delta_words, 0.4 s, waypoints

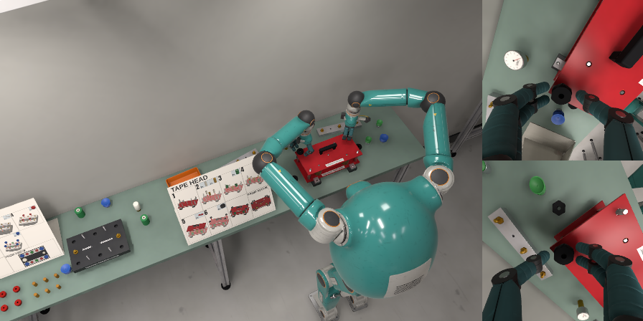R 438 1660 1243, 0 100 0, -21 0 -98, 39, tips 0 -29 145, 12 28 147, -12 28 147. L 213 1661 1147, -2 100 1, 77 2 -64, 40, tips 0 29 145, 12 -28 146, -12 -28 147. Base. Camera 2639, -3 83 55, 100 4 0

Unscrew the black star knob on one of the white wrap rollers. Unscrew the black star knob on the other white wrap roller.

R right 1 near 1 cw 54 open 1t500500500i500500500m500500500 L left 2 near 1 tipnear 1 cw 55 open 1t500500500i500501500m500500500 B500500500
